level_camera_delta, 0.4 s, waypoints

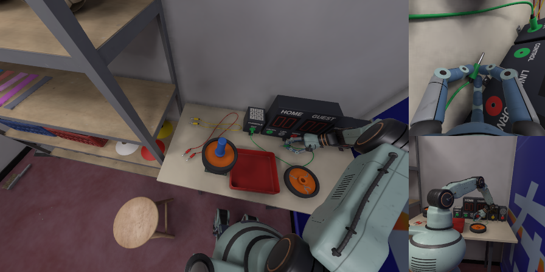R 494 719 370, -63 75 21, -6 -32 95, 13, tips 0 -15 145, 10 6 144, -13 10 146. Base. Camera 1506, 0 86 52, 100 0 0

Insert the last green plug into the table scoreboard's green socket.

R498497500501505500487t500502500i498499499m505495498 B500500500
